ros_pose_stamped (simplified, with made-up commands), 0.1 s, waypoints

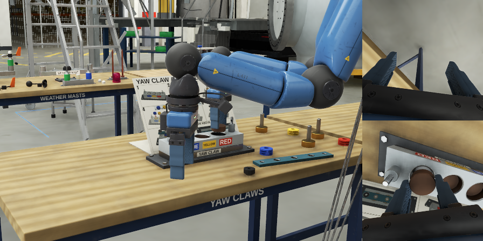R 488 -189 104, 0 0 -100, 32 95 0, 47. L 490 409 149, 0 0 -100, 0 100 0, 94. Base. Camera 303 1332 463, 20 -95 -22, -98 -21 1
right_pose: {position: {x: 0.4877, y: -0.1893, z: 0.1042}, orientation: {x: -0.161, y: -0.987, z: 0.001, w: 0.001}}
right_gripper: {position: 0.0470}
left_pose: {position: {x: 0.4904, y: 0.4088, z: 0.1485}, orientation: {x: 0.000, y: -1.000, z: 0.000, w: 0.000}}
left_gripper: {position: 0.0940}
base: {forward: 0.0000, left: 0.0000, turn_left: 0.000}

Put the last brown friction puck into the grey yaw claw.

right_pose: {position: {x: 0.4873, y: -0.1899, z: 0.0935}, orientation: {x: -0.158, y: -0.987, z: 0.001, w: 0.000}}
right_gripper: {position: 0.0371}
left_pose: {position: {x: 0.4900, y: 0.4088, z: 0.1489}, orientation: {x: 0.000, y: -1.000, z: 0.000, w: 0.000}}
base: {forward: 0.0004, left: 0.0000, turn_left: 0.000}
